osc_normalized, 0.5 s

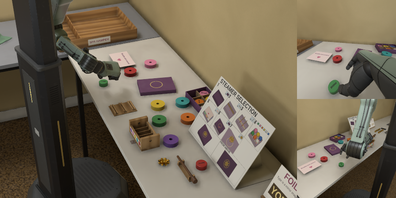R 250 9 87, 19 55 -81, 95 -31 1, 38, tips 19 17 149, 20 95 150, 8 52 90, -13 49 79. Base. Camera -875 -1869 1390, 49 67 -55, 80 -59 0

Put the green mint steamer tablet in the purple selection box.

[-0.052, 0.069, -0.006, -0.035, 0.018, 0.052, 0.34, 0.000, 0.000, 0.000, 0.000, 0.000, 0.000, 0.000, 0.000, 0.000, 0.000, 0.000, 0.000, 0.000, 0.000, 0.000]
